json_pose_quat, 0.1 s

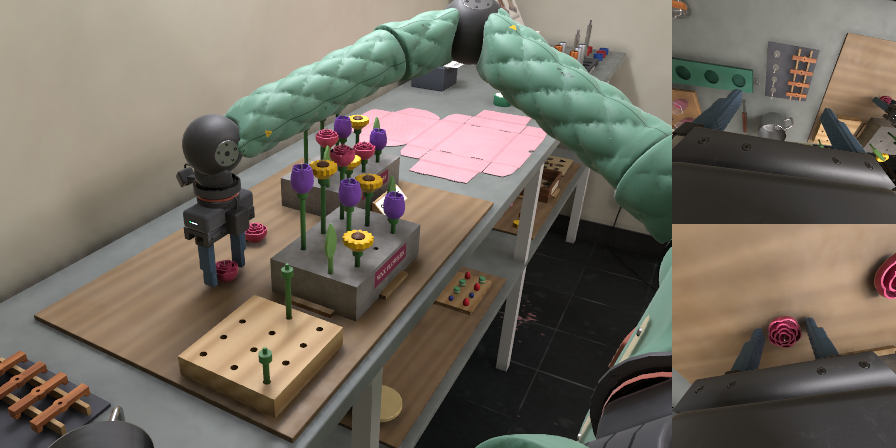R 737 26 30, 0 0 -100, 7 -100 0, 58. L 766 418 280, 0 0 -100, 0 -100 0, 110. Camera 102 621 565, 51 -72 -47, -82 -58 0
{"right": {"position": [0.737, 0.026, 0.030], "rotation": [0.001, -0.999, -0.037, 0.000], "gripper": 0.058}, "left": {"position": [0.766, 0.418, 0.280], "rotation": [0.000, 1.000, 0.000, -0.001], "gripper": 0.110}}

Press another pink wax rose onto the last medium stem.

{"right": {"position": [0.738, 0.026, 0.029], "gripper": 0.034}}
